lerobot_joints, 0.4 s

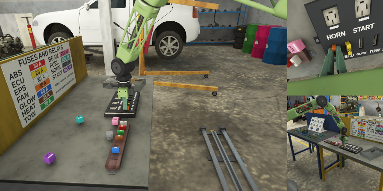R joints 9 65 85 0 30 -32, 963 -143 32, 0 0 -100, 39 -92 0, 8. Torso joints 816. Base. Camera 484 572 510, 42 -81 -42, -89 -45 -2
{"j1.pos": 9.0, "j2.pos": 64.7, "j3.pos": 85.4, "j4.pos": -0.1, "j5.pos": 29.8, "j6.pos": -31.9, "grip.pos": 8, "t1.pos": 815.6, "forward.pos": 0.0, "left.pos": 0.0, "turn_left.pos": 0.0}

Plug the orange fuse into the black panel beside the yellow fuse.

{"j1.pos": 9.0, "j2.pos": 64.7, "j3.pos": 85.4, "j4.pos": -0.1, "j5.pos": 29.8, "j6.pos": -31.9, "grip.pos": 22, "t1.pos": 815.6, "forward.pos": 0.1, "left.pos": -0.2, "turn_left.pos": 0.0}
